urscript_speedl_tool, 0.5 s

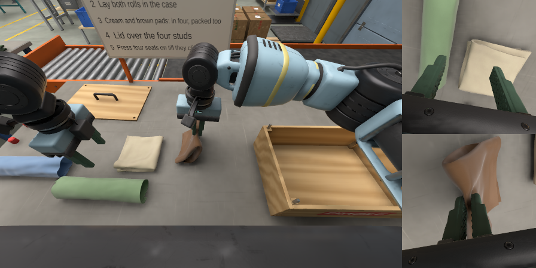R -11 358 282, -7 100 0, -100 -6 5, 8. L -286 336 194, 0 100 1, 1 -1 100, 60. Base. Head 0 53. Camera 478, 0 80 60, 100 0 0

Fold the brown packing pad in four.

speedl(in_tool([-0.001, -0.068, 0.033, -0.11, 0.00, 0.00]), a=5) # right
rq_move(242) # right
speedl(in_tool([0.000, 0.000, 0.000, 0.00, 0.00, 0.00]), a=5) # left
rq_move(116) # left
set_base([0.000, 0.000, 0.000])
set_head([0.00, 0.00])
